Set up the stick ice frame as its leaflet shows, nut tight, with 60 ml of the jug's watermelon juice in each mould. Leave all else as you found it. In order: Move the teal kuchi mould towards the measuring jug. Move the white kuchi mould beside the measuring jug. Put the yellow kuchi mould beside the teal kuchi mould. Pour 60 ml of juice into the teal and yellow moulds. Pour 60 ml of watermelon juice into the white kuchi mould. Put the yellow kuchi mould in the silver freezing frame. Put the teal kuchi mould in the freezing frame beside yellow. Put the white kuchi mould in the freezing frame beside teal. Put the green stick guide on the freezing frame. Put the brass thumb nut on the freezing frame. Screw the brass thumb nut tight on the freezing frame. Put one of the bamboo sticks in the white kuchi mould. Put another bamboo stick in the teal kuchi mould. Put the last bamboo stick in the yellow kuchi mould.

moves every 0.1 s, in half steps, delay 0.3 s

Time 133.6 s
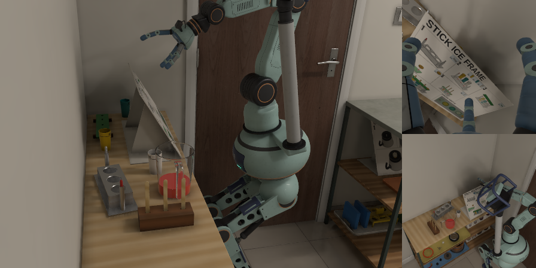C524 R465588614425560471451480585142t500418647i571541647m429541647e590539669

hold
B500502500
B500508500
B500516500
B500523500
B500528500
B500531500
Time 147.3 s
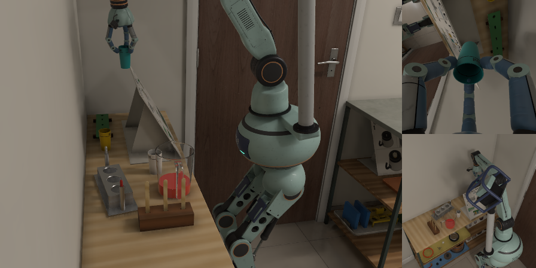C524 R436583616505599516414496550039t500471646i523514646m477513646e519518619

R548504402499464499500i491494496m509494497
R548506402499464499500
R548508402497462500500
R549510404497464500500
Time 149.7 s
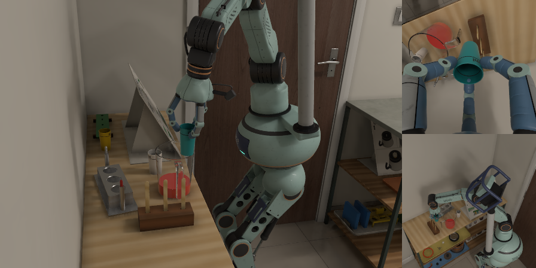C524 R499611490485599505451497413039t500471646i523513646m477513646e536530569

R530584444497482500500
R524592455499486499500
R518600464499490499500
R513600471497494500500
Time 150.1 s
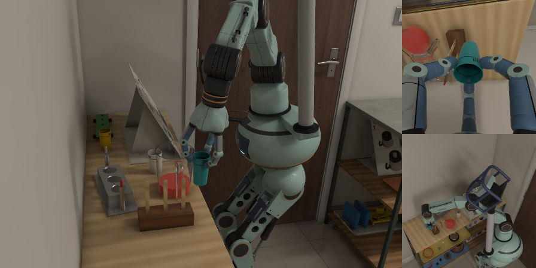C524 R506627476484599503465497406039t500471646i523513646m477513646e538542557

R512594475497494500500
R510576482
R507554487500498500500
R506530492500498500500
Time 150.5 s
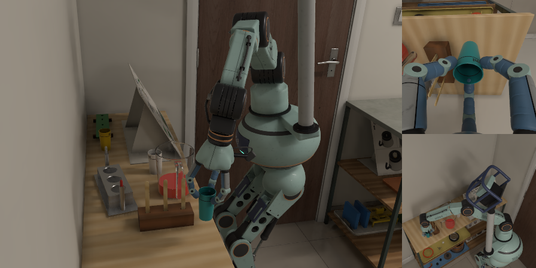C524 R509646470485599502470497405039t500471646i523513646m477513646e538554549

R502512496
hold
hold
hold
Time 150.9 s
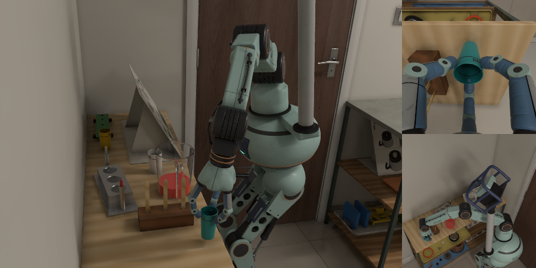C524 R510654468485599502471497404039t500471646i523513646m477513646e538560546

R499512499
R497524497500500497500
R497526497
R497522500501500499500
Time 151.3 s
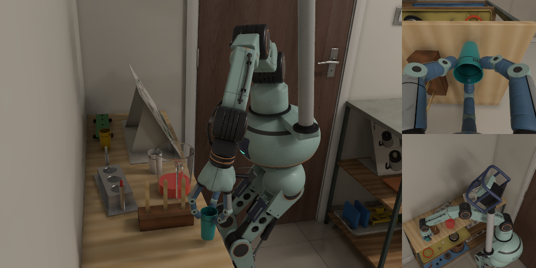C524 R510655468485599501471497404039t500471646i523513646m477513646e538560546

R499514501
hold
R500500500
hold
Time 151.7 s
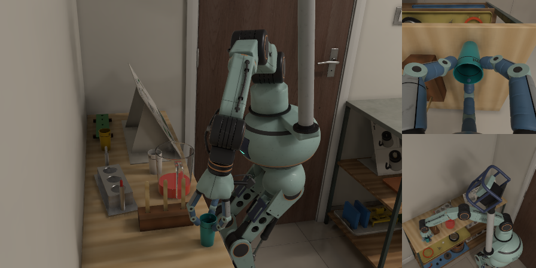C524 R509659468486599502471498404039t500471646i523513646m477513646e537563545

Rt500506498i493496498m507495497
Rt500502499i498499499m502498499
Rt500499500i501501500m499501500
Rt500497500i503501500m497502500
Rt500495500i504502500m496503500
Rt500487500i511506500m488507500
Rt500491500m490506500
Ri507504500m493504500
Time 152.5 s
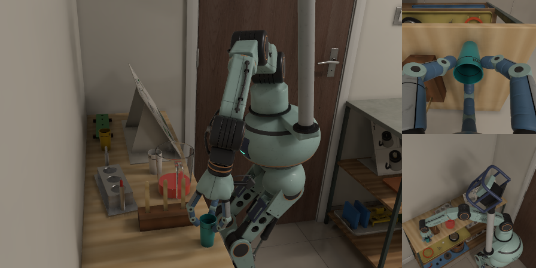C524 R509659468486599502471498404045t500468646i526515646m474515647e537563545

hold
hold
hold
hold
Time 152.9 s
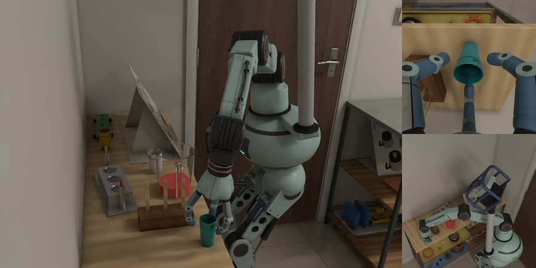C524 R509659468486599502471498404066t500459646i535520646m465521647e537563545

R500498500
R500482500
R499462501
R496438507
R492422518500502500500
R482420542497508500500
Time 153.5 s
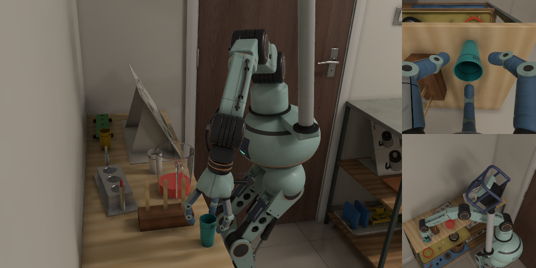C524 R509654468486599502471498404066t500459646i535520646m465521647e538561545

R470428564494512500500
R463436577493512501500
R461442581494512503500
R458450587494514503500
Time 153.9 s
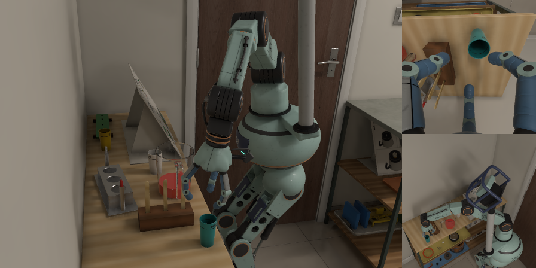C524 R505639476486599500467495406066t500459646i535520646m465521647e536546555

R458462589494514500500
R455474595494512500500
R454486596496512501500
R455494595496512501500
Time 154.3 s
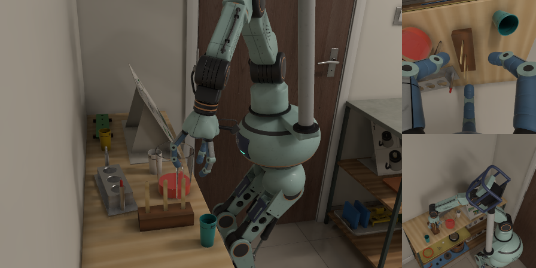C524 R497628495484599496458489410066t500459646i535520646m465521647e534530571

R455498595494512503500
R454500596494514503500
R454500596496514501500
R454500596496512501500
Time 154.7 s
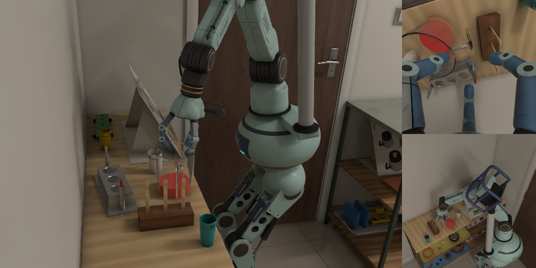C524 R487626516482598492450484415066t500459646i535520646m465521647e533520587

R454500596494512503500
R454506596494514503500
R455516595494514503500
R460538585493514501500
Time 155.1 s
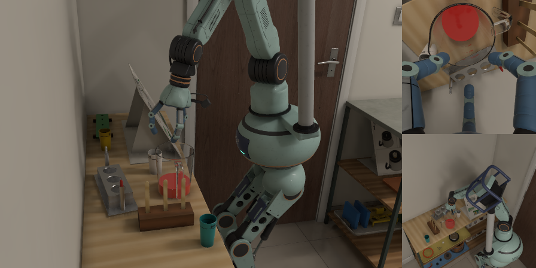C524 R477627537480597489443480421066t500459646i535520646m465521647e533515599

R464558573493514501500
R473572553494514503500
R482576536496512504500
R491564520497508503500
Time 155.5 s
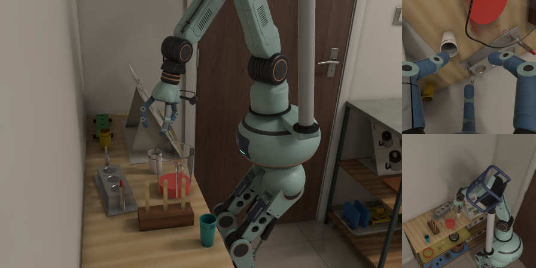C524 R468636557478596485434474429066t500459646i535520646m465521647e531514605

R496542510499506501500
R498520504
R500506503
hold
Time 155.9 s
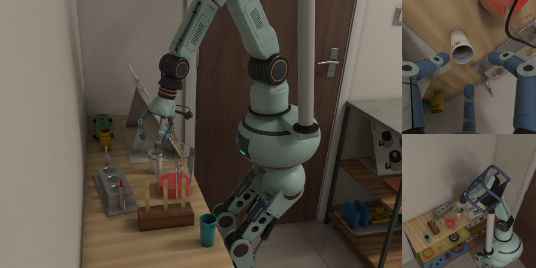C524 R466648560476596485430472434066t500459646i535520646m465521647e524518603

hold
R500514500t500505500i496498500m504497500
R500528500
R500536500499500499500t500505500i496498500m504497500
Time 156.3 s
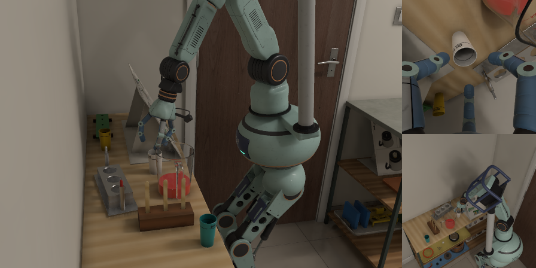C524 R466648561476596485430472434066t500459646i535520646m465521647e523519602

R499538499t500505500i496498500m505497500
R500536500t500505500i496498500
R500528500t500505500i496498500m505498500
R501516499t500505500i496498500m505498500
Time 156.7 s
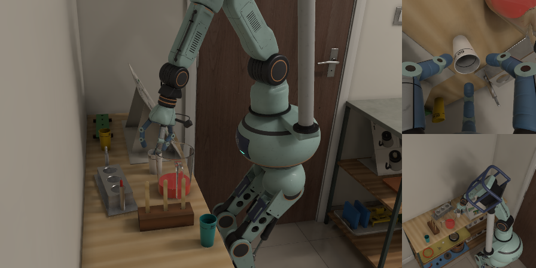C524 R466655561476596484430472434055t500465646i531518646m469518647e519522600

Rt500505500i496498500m504497500
R500500500t500505500i496498500m504497500
Rt500505500i496498500m504497500
Rt500502499i498498499m503498499
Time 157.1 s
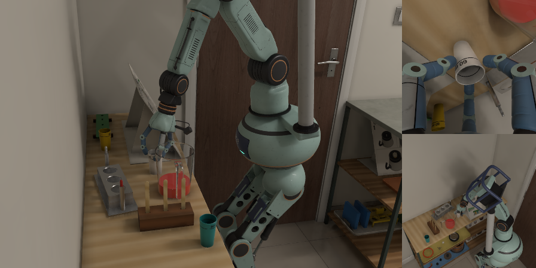C524 R466659560476596484430472434043t500472647i527516646m475515647e517524598

Rt500505498i493495498m508496497
Rt500508497i489493496m512493495
R500498500t500509497i489494496
R500484500
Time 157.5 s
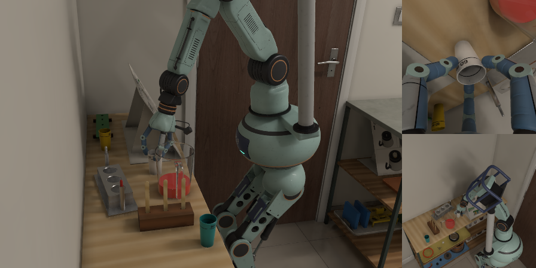C524 R466659561476596484430472434041t500473647i526515647m476514647e517524598

R501466501
R507444502500502500500
R514428503500504500500
R523418503500504500500
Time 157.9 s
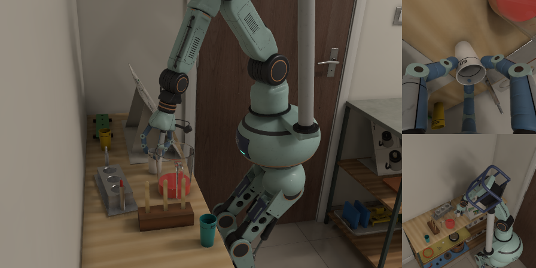C524 R467654561476596484430472434039t500473647i525514646m476513646e519522600

R534416504500506500500
R556436507500508500500
R572466509501508499500
R566518509501506499500
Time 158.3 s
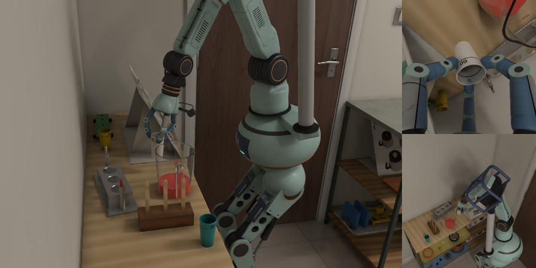C524 R473637562475596485427471438039t500473647i525514646m476513646e532513607

R549562506500508500500
R530580502
R516574502500506497500
R508558500
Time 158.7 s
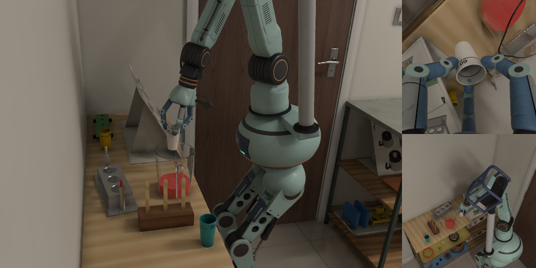C524 R484641563474596487425471441039t500473647i525514646m476513646e537511609

R506540500
R503520500
hold
hold
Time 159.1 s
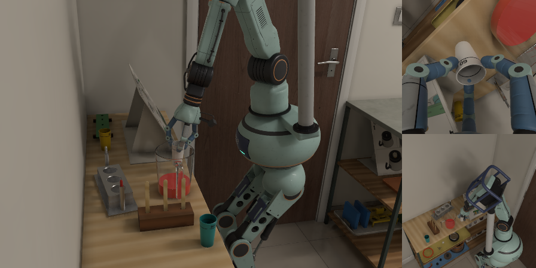C524 R487653563474596488423472443039t500473647i525514646m476513646e529516601

hold
hold
hold
R499500501
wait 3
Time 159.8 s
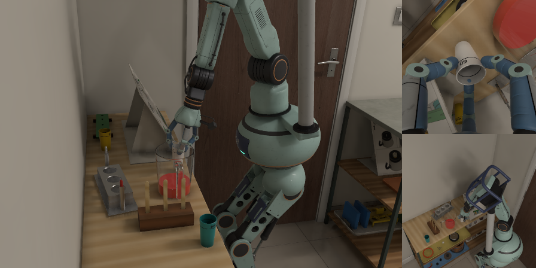C524 R487654563474596487423472443039t500473647i525514646m476513646e529516601

R499510501500502497500
R500520503500502494500
R501526501500500494500
R501524501502498496500
R501514501
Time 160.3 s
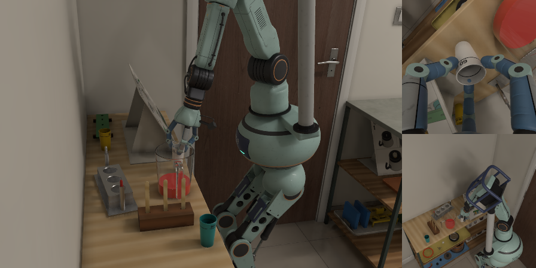C524 R486656564476596488422473444039t500473647i525514646m476513646e527517600

hold
hold
hold
Rt500504498i495497498m505497498
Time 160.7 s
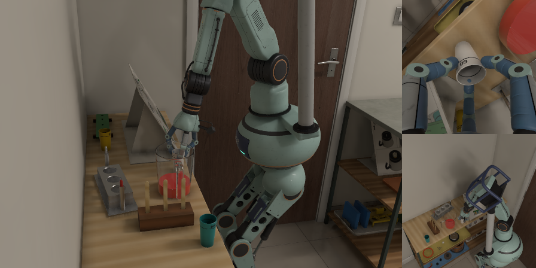C524 R487659564478597488422475443039t500474646i525514646m476514646e525519598

Rt500501500i499500500m501500500
Rt500498500i502501500m498501500
Rt500496500i503502500m497502500
Rt500488500i509505500m491505500
Rt500487500i510506500m489506500
Ri507504500m492504500
Ri503501500
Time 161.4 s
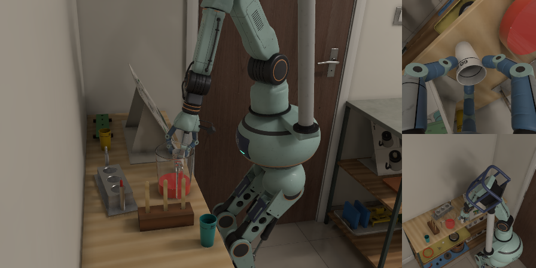C524 R487660564478597488422475443046t500470646i527516646m474515647e525519598

Rt500499500
hold
hold
hold
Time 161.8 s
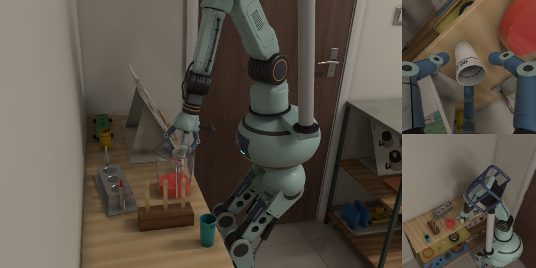C524 R487659564478597488422475443066t500459647i536520647m464520647e525519598

R499490499
R499472499
R499448501500502500500
R499422501500506500500
R500404500497514500500
R501396499496524498500
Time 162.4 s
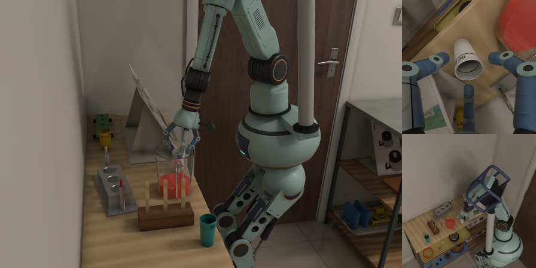C524 R486651564478597489421475444066t500459647i536520647m464520647e529516602

R501392499494532497500
R501394499496534496500
R500392500496536496500
R496392501494536497500
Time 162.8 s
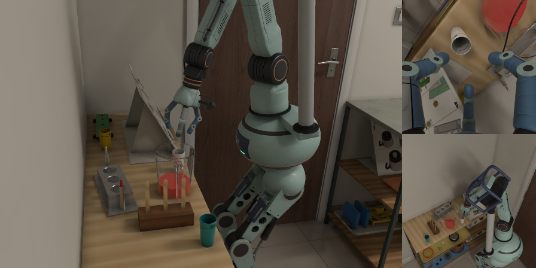C524 R487632564477597489413474458066t500459647i536520647m464520647e543508614

R484394507494538497500
R466404516494544497500
R443426530494546497500
R418454542494544497500
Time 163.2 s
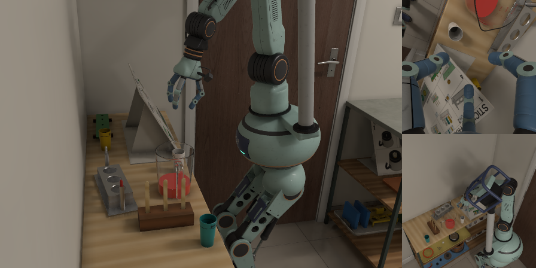C524 R485606565476597492404475487066t500459647i536520647m464520647e554505624

R405478549493540498500
R401492550493538498500
R402500551494534500500
R401502553494534500500
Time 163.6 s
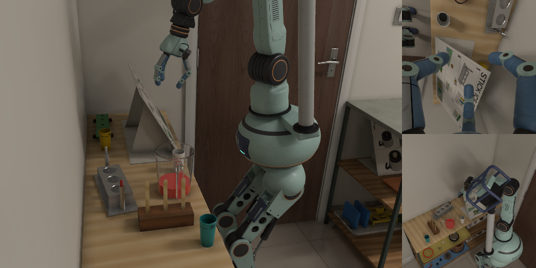C524 R467596574476597494405478520066t500459647i536520647m464520647e552505623

R401502553494534500500
R402502551494534500500
R402502551496534501500
R401502550494534503500
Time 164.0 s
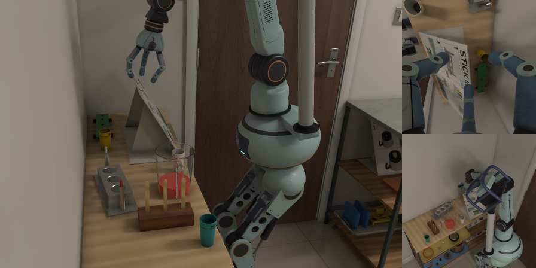C524 R447596586477597495412481544066t500459647i536520647m464520647e541508618

R402510551493536501500
R407524550492540500500
R420548543492542500500
R440574530490542501500
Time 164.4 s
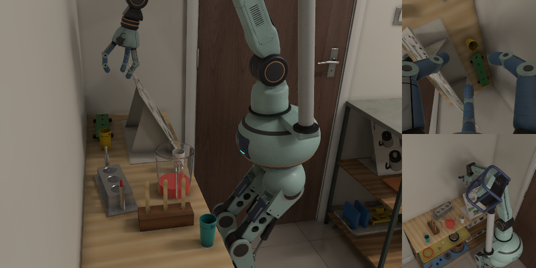C524 R429597595476597496425484564066t500459647i536520647m464520647e526514617

R464594517490540501500
R484608507492538500500
R496612501492534500500
R501612499492532500500
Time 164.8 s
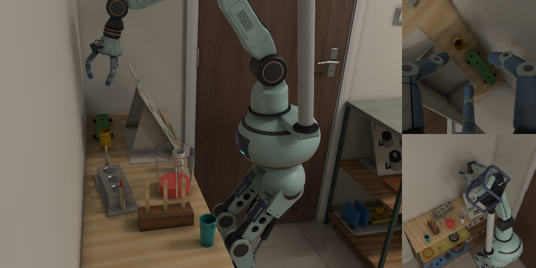C524 R415614603476597497451491587066t500459647i536520647m464520647e512523617

R501606499493532501500
R500598500493530501500
R500580500493524501500
R503558500494516500500
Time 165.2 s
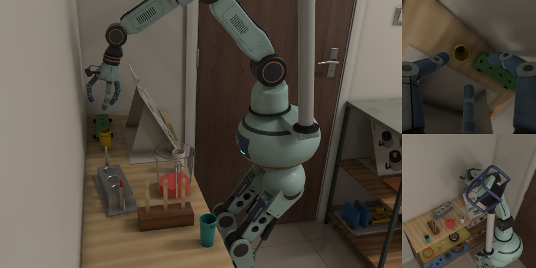C524 R415638603476597497474496596066t500459647i536520647m464520647e504529616

R503534500497510500500
R500514500
hold
hold
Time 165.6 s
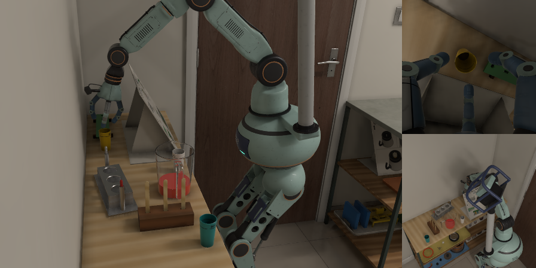C524 R415649603475597497485500599066t500459647i536520647m464520647e499534615

hold
R500512500t500505500i496498500m505498500
R500526500
R500536500t500505500i495498500m505498500
R501538499t500505500i495498500m505497500
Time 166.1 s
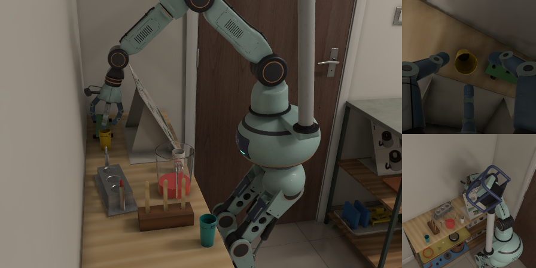C524 R415650603475597497485500599065t500460647i535520647m465520647e498535615

R503536500t500505500i496497500m505497500
R501528501500498500500t500505500i496497500m505497500
R500516500t500505500i496497500m505497500
Rt500505500i496498500m505497500
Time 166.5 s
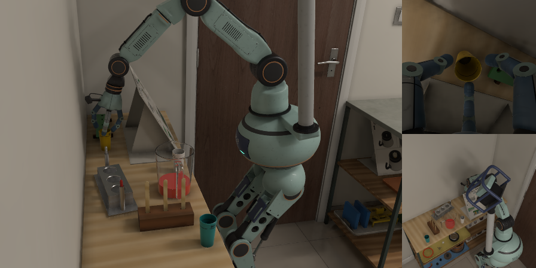C524 R415657603475597497485500599051t500467647i529517647m472517647e495539614

Rt500505500i496498500m505497500
Rt500501500i499500500m502499500
Rt500504499i494497498m506496498
Rt500507497i490494496m510494495
Rt500509496i488493495m512493494
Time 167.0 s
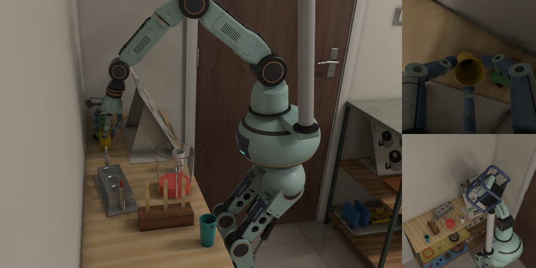C524 R415659603475597496484500599042t500472647i526515647m476514648e494540614

R500496500
R500480500
R501460499
R503434494500496500500m511494496
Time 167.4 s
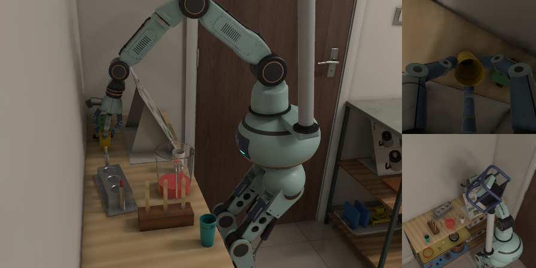C524 R415659603476597496484500599039t500472646i525514646m477514646e494540614

R504414490500492500500
R507400487500488500500
R510396485500488500500
R510394482500488500500
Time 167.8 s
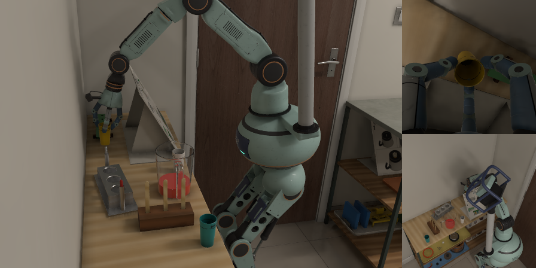C524 R416649602475597496482500598039t500473646i525514646m477514646e500533615

R510394479499486499500
R518402467499486499500
R528414451501484499500
R540436432501484499500
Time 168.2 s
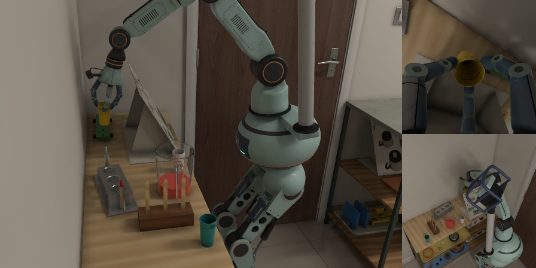C524 R418626598475597493473500596039t500473646i525514646m477514646e510524616

R547462416500484500500
R550482408499486499500
R552494407499488499500
R553500405499486499500
